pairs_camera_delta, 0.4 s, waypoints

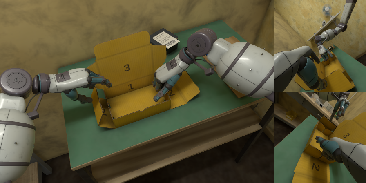R 126 -10 874, 9 53 85, -98 17 0, 0, tips 84 118 98, 33 62 90, 7 62 94. L -141 3 745, 48 32 82, -78 58 23, 47, tips 22 -14 153, 21 -107 155, 9 -55 93. Base. Camera 710, -10 -63 -77

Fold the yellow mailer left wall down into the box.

R: position x=+4 y=+11 z=+14 rotation rx=-1.1 ry=+1.8 rz=-1.0 thumb thumb_x=+0 thumb_y=+0 thumb_z=+0 index index_x=+0 index_y=+0 index_z=+0 middle middle_x=+0 middle_y=+1 middle_z=+5 | L: position x=-22 y=+14 z=+7 rotation rx=+4.0 ry=+6.2 rz=-4.6 grip=-19 thumb thumb_x=+0 thumb_y=-11 thumb_z=+0 index index_x=+0 index_y=+14 index_z=+0 middle middle_x=-1 middle_y=+1 middle_z=+0
